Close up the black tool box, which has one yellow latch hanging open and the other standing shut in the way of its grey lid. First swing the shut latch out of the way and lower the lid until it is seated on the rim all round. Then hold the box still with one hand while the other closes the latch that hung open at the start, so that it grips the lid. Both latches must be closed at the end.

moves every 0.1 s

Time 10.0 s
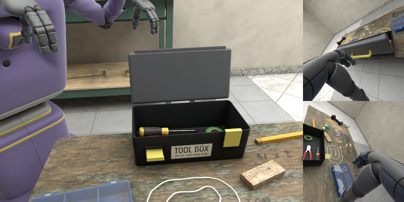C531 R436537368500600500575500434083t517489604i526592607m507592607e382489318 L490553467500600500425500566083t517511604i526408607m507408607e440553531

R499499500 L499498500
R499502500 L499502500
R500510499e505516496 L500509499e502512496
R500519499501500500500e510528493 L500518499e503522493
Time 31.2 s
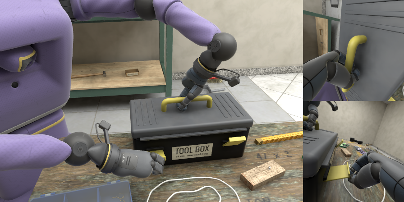C531 R497614350538584539590475465000t517538604i526543606m507543606e391563320 L518593389441570459504452412000t517463604i526459601m507459601e496528440

R499480507500499499500t505530482i500479486m500488494
R499482509t505529481i500479485
R498484511500499500500t504524487i500483489m500491495
R497486513t504526484i500481487m500490494
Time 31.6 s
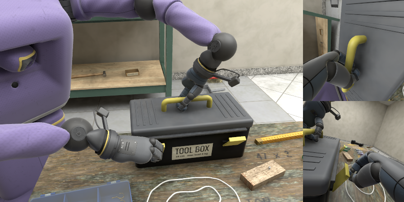C531 R497607353539583539590475465000t517540604i526542605m507542605e391560318 L518593389441570459504452412000t517463604i526459601m507459601e496528440

R497489513500499500500t505528483i500480486
R498492514t505527483
R498495513i500481487 L498510504
R498496513t504526484 L498509503
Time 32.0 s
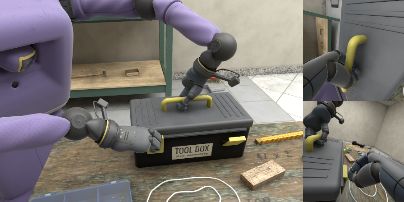C531 R496603358538584539591475466000t517540604i526542605m507542605e391560319 L518593389441570460504452412000t517462604i526459601m507459601e496528440

R499496514t503522488i500484490m500492496 L497509500
R499496515t502516491i500488493m500495497 L497509497
R499497516t501509495i500493496m500497499 L496508495
R500498516t500503498i500497499m500499500 L495508494
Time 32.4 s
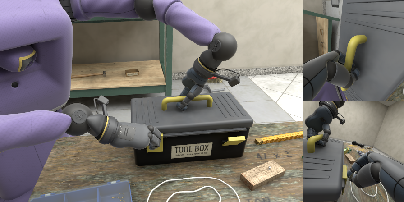C531 R496603360538584538590475465000t517540604i526542606m507542606e391561320 L518593389441570459504453412000t517461603i526459601m507459601e496528440

Rt499499499i500501500m500502501 L495508494i500513493
Rt500499499
Ri500501500m500502501
Rm500502501
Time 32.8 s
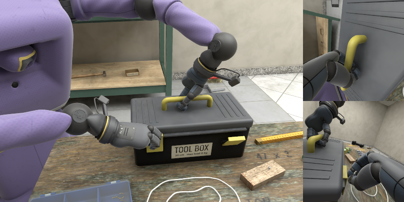C531 R496603360538584538590475465000t517536604i526543606m507543606e391561320 L518593389441570459505452412000t517460603i526458601m507458601e496528440

R500498514 Lt504477487i500510495
R500498509t500501500 L496504497t501492496i500503498m500501500
R499498503t500501500i500500501 L496499499t500501500i500499500m500499500
R499498501t500500499 L497497500t500503500i500497500m500497500
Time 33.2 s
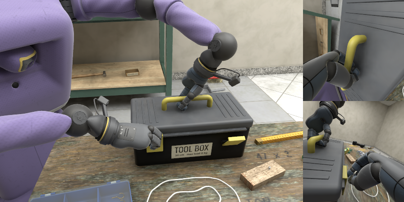C531 R496603360538584540591475466000t517536604i526544606m507544606e391561319 L518593389441569459505452412000t517463604i526457601m507457601e496528441

R499498500t500500499 L498496501t500504500i500495501m500495501
L499496502t500519501i500478504m500478504
Rt500501500 L499496502t500521502i500471505m500475505
R498499499 L499496504i500467504m500473505
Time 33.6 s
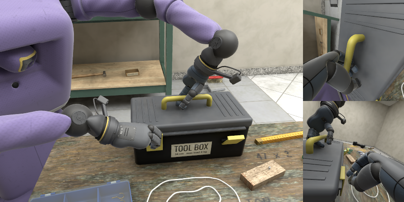C531 R496602360538583540591475467000t517535603i526544607m507544607e391560319 L518591388441569458504451413020t517479605i526444603m507444603e496527441

R499499498 L500500505t500510501i500469503m500471503
Ri500499499 L500502505t500505500i500471502m500472502
R500499499m500499500 L501502506t500503500i500471502m500473502
R500499498t499501500i500498499 L501502508i500471501m500473502
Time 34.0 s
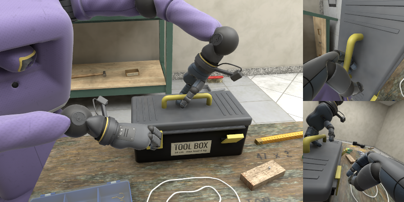C531 R496602359538583540591475467000t517536603i526544607m507544607e391560319 L519589388441568456504449414036t517486606i526435603m507435603e496527442

R500497497 L502501509i500471501m500473502
R500494493 L508493513i500472501m500473502
R501491490499499500500 L515484517505501501500i500472501m500474502
R501487494498498499500t500502500 L517475517503507498500e495495483
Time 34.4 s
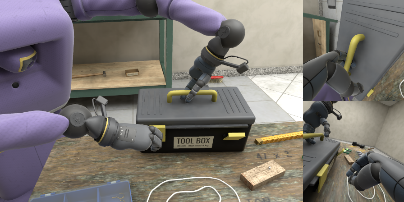C531 R497600356538584539591474468000t516535604i526544607m507544607e391557317 L525585392440567457502447415049t517487606i526422606m507422606e496526443

R501483501497498497500i500498499 L517470512501515493500
R501481511496498497500 L516470502498520489500i500491499m500492500
R501481518496497497500 L514474492495522488500i500505502m500506502
R502481523496497497500 L513482487493522488500i500517502m500523502
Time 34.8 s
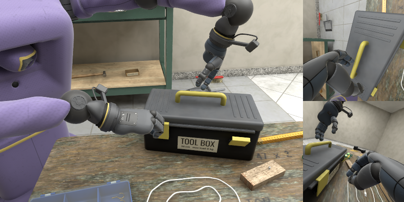C531 R498592361540584536591469473000t516536604i526544607m507544607e392554317 L533574392440574470469443424063t517487606i526409606m507409606e494519440

R502483525497497497500 L513487485492522488500i500523501m500524501
R502484526498497497500i500497499 L512492483491521487500i500520500m500520500
R503484526498497498500 L512496480491521487500i500512499m500512499
R503485526498497498500 L512500479491521487500
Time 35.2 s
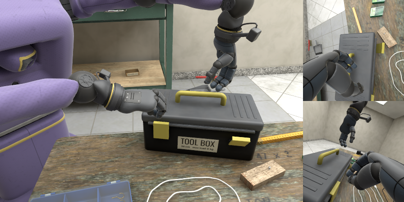C531 R501585372541585534591465479000t516536604i526544607m507544607e397552322 L539572383445580478437442448040t517487606i526431607m507431607e493517436

R503487525499497497500 L511503478490521486500
R503488525499497497500 L511505478490521486500
R504489525499497498500 L511508478490520486500e499506493
R505490524500498498500 L510511477490520486500
